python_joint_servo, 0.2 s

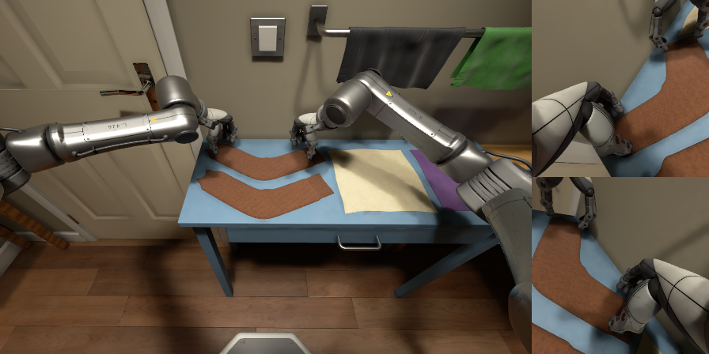R joints 54 44 -39 95 -126 74 -155, 667 -114 868, 0 0 -100, 91 41 0, 56, tips 13 15 134, 25 87 135, 6 87 135, -11 87 131. L joints 65 54 -68 110 55 -58 45, 688 134 868, 0 0 -100, -86 51 0, 55, tips 13 -15 134, 25 -87 135, 6 -86 135, -11 -88 131. Torso joints 633. Base. Head 0 48. Camera 135 0 1329, 67 0 -75, 0 -100 0
right.servo_j([0.947, 0.774, -0.680, 1.663, -2.200, 1.292, -2.710])
right.gripper.move(0.056)
right.move_thumb(0.013, 0.015, 0.134)
right.move_index(0.025, 0.087, 0.135)
right.move_middle(0.006, 0.087, 0.135)
right.move_ring(-0.011, 0.087, 0.131)
left.servo_j([1.132, 0.950, -1.183, 1.913, 0.954, -1.010, 0.784])
left.gripper.move(0.055)
left.move_thumb(0.013, -0.015, 0.134)
left.move_index(0.025, -0.087, 0.135)
left.move_middle(0.006, -0.086, 0.135)
left.move_ring(-0.011, -0.088, 0.131)
torso.move(0.633)
base.move(0.000, 0.000, 0.000)
head.move(-0.001, 0.837)

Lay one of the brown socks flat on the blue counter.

right.servo_j([0.947, 0.776, -0.679, 1.667, -2.199, 1.295, -2.707])
right.move_thumb(0.013, 0.014, 0.134)
right.move_index(0.025, 0.087, 0.136)
right.move_ring(-0.011, 0.088, 0.131)
left.servo_j([1.133, 0.952, -1.182, 1.915, 0.955, -1.012, 0.784])
left.gripper.move(0.056)
